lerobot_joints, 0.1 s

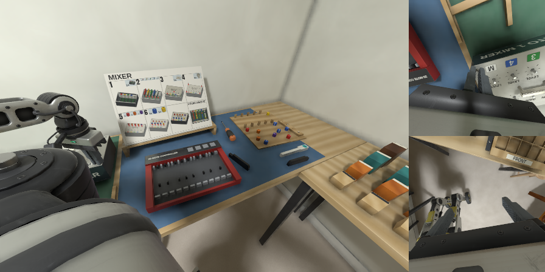R joints 33 100 -12 119 -71 105 -153, 294 -406 248, 0 0 -100, 0 -100 0, 110. L joints 79 136 -91 117 -87 79 -167, 116 556 98, 0 1 -100, -53 85 0, 8. Torso joints 391. Base. Head 40 37. Camera 107 56 457, 61 51 -61, 64 -77 0
{"right_j1.pos": 33.4, "right_j2.pos": 100.3, "right_j3.pos": -11.6, "right_j4.pos": 118.6, "right_j5.pos": -71.3, "right_j6.pos": 104.9, "right_j7.pos": -152.9, "right_grip.pos": 100, "left_j1.pos": 78.8, "left_j2.pos": 135.7, "left_j3.pos": -90.8, "left_j4.pos": 117.2, "left_j5.pos": -87.0, "left_j6.pos": 78.5, "left_j7.pos": -167.1, "left_grip.pos": 7, "t1.pos": 390.6, "forward.pos": 0.0, "left.pos": 0.0, "turn_left.pos": 0.0, "pan.pos": 40.1, "tilt.pos": 37.2}

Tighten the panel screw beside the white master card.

{"right_j1.pos": 33.7, "right_j2.pos": 100.5, "right_j3.pos": -12.0, "right_j4.pos": 118.6, "right_j5.pos": -71.2, "right_j6.pos": 104.7, "right_j7.pos": -153.1, "right_grip.pos": 100, "left_j1.pos": 78.6, "left_j2.pos": 135.5, "left_j3.pos": -90.5, "left_j4.pos": 117.2, "left_j5.pos": -86.7, "left_j6.pos": 79.0, "left_j7.pos": -167.0, "left_grip.pos": 0, "t1.pos": 390.7, "forward.pos": 0.0, "left.pos": 0.0, "turn_left.pos": 0.0, "pan.pos": 40.0, "tilt.pos": 37.2}
